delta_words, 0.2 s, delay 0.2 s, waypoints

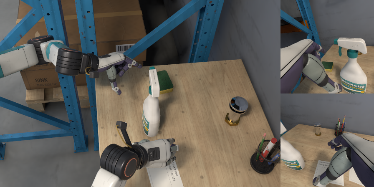R 72 902 505, -3 81 58, 100 -2 8, 93, tips 15 -10 122, 21 103 119, 4 105 123, -13 105 119, -28 101 98. L -9 866 729, 55 83 -13, -60 29 -75, 65, tips 15 10 122, 16 -103 119, 6 -36 87, -8 -31 78, -18 -32 71. Camera 1987, 3 79 61, 100 -3 0

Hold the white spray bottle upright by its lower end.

R left 1 down 16 away 18 tipaway 5 cw 1 tipleft 1 L left 1 down 5 near 11 tipnear 3 ccw 5 tipright 6 open 1t500500500i500500500m501500499r500500500l500499501
